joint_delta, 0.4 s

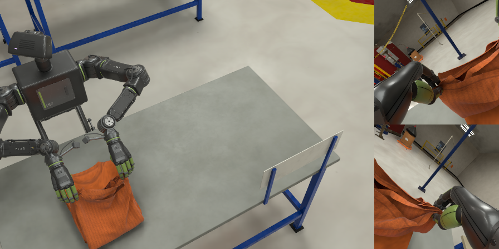R joints 100 31 -89 87 44 -66 67, 672 -121 260, 41 0 -91, 91 -1 41, 2, tips 13 41 122, 21 57 125, 3 58 125, -12 53 122, -28 55 109. L joints 110 27 -104 86 -129 56 -107, 670 89 257, 40 -3 -92, -92 5 -40, 1, tips 19 -42 122, 21 -59 126, 4 -56 125, -13 -51 122, -28 -53 109. Torso joints 355. Base. Camera 1641 -138 1721, -56 31 -77, 50 87 -1

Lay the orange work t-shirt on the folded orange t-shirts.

R477549478629455460581498t504520491i499487495m501493497r500501500l500500500 L482544486629435543587499t499481491i499516494m501506497r500500500l500500500 T498 B500500500
